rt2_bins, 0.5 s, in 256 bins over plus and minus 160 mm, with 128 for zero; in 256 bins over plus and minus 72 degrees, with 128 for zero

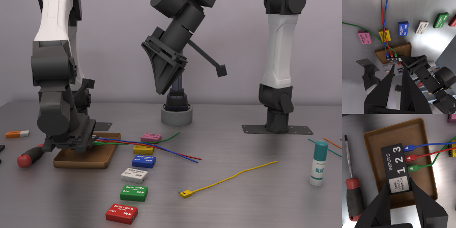R 272 -224 44, -33 3 -94, 4 100 2, 44. L 257 -23 175, 9 -56 -82, 91 -29 30, 19. Camera 1056 42 396, -94 -5 -33, -6 100 0

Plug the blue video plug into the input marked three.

0 124 126 111 128 129 128 142 128 128 128 128 128 128 190
